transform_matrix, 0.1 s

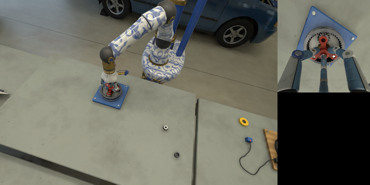R 486 -216 79, -1 -1 -100, 100 1 -1, 26, tips 0 -21 146, 18 10 146, -19 11 146. Base. Camera 937 18 774, -56 -8 -82, -29 95 11
matrix: -0.011 1.000 -0.008 0.486 1.000 0.011 -0.006 -0.216 -0.006 -0.008 -1.000 0.079; gripper: 0.026; thumb: 0.000 -0.021 0.146; index: 0.018 0.010 0.146; middle: -0.019 0.011 0.146
base: 0.000 0.000 0.000

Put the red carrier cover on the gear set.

matrix: -0.011 1.000 -0.007 0.486 1.000 0.011 -0.006 -0.216 -0.006 -0.007 -1.000 0.073; gripper: 0.012; thumb: 0.000 -0.009 0.141; index: 0.003 0.002 0.139; middle: -0.004 0.002 0.139
